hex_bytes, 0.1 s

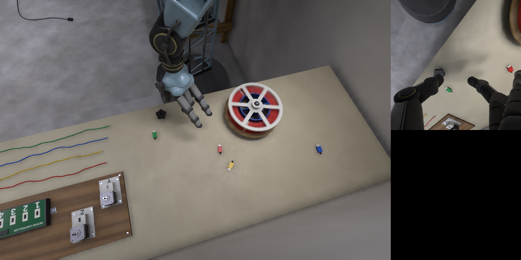R -59 613 339, -2 99 -13, 80 -6 -60, 55, tips 0 -40 176, 30 125 157, 0 38 178, -30 125 157. Base. Camera 726, 2 94 35, 100 -2 0

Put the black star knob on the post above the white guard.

79B76184F80785B6BEA42800800800800800800800800800800800800800800800
